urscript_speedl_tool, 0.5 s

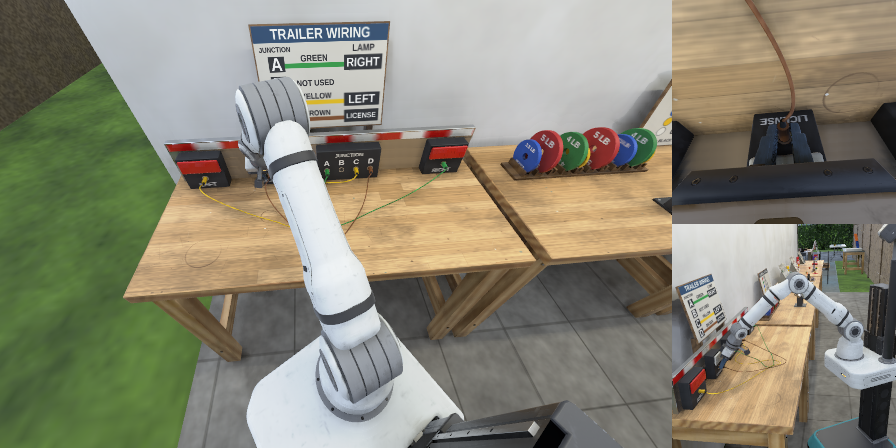R -248 597 764, -6 87 49, -99 -1 -11, 17. Base. Head -37 49. Camera 656, 0 75 66, 100 0 0

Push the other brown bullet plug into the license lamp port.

speedl(in_tool([0.003, -0.001, -0.012, 0.00, 0.00, 0.00]), a=5)
rq_move(180)
set_base([0.000, 0.000, 0.000])
set_head([0.00, 0.00])
